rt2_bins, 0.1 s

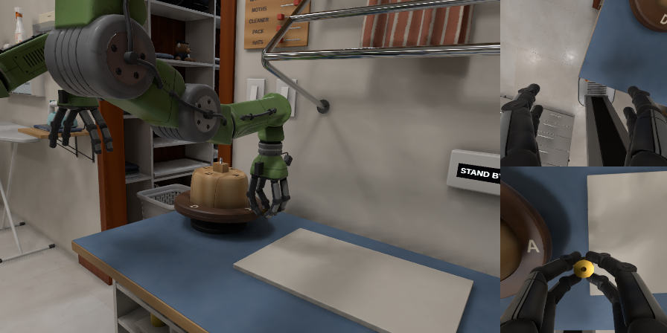R 522 -272 99, 1 0 -100, -29 -96 0, 6, tips 19 -11 147, 18 11 147, -18 11 146, -18 -11 146. L 349 170 251, 0 0 -100, 0 -100 0, 126, tips 18 74 147, 18 -74 147, -18 -74 147, -18 74 147. Base. Camera -302 -555 403, 90 37 -21, 39 -92 4

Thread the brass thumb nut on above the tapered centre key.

0 126 142 136 128 128 143 255 128 128 128 128 128 128 128 128 128 128 128 128 128 128 128 128 128 128 0 128 128 128 128 128 128 128 128 128 128 128 128 128 128 128
